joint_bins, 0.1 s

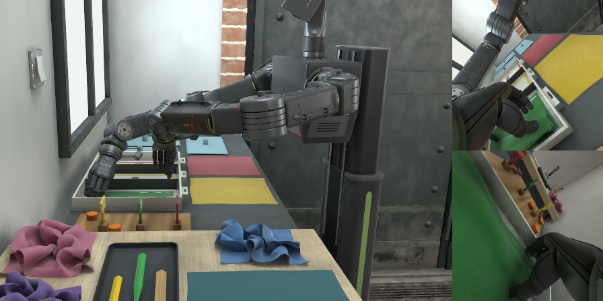R joints 67 12 -72 48 89 -45 -62, 673 -11 19, 31 1 -95, 19 98 7, 64, tips 12 -1 104, 17 76 106, 3 76 105, -10 76 102, -23 75 92. L joints 85 37 -95 95 115 -55 -52, 483 48 101, 0 -2 -100, 15 99 -2, 20, tips 12 -23 105, 18 -55 105, 3 -56 105, -10 -56 102, -24 -58 92. Torso joints 682. Base. Camera 681 1339 501, -26 -93 -25, -97 26 3

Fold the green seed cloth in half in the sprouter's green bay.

128 128 128 127 128 128 128 219 128 128 128 128 128 128 128 128 128 128 128 128 128 128 128 128 128 128 128 128 128 128 64 128 128 128 128 128 128 128 128 128 128 128 128 128 128 128 128 128 128 128
